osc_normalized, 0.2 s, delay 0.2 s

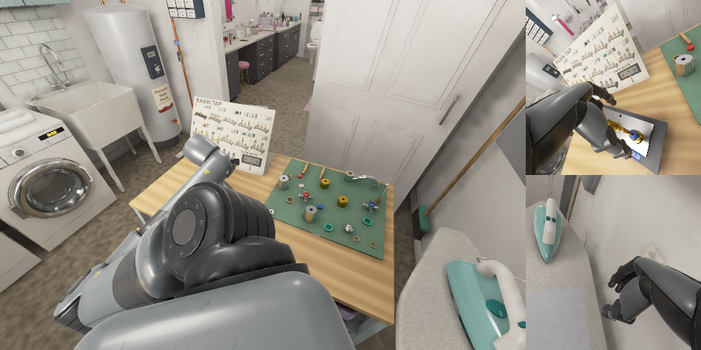R 527 -238 1109, 0 0 -100, 98 18 0, 34, tips 17 21 123, 26 72 125, 6 72 125, -15 72 121. L 52 649 1039, -1 2 -100, -23 -97 -2, 55, tips 17 4 124, 28 -91 125, 6 -44 75, -13 -40 67. Base. Head 77 43. Camera 69 80 1550, 17 72 -68, 97 -23 0

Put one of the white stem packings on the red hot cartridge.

[0.000, 0.000, 0.000, 0.000, 0.000, 0.000, 0.28, 0.000, 0.000, 0.000, 0.000, 0.000, 0.000, 0.000, 0.000, 0.000, 0.000, 0.000, 0.000, 0.225, 0.166, -0.099, -0.022, -0.035, -0.157, 0.40, 0.001, -0.056, -0.059, -0.004, 0.038, -0.008, 0.000, 0.000, 0.000, 0.000, 0.000, 0.000, 0.000, 0.000, 0.000, 0.000, 0.000]
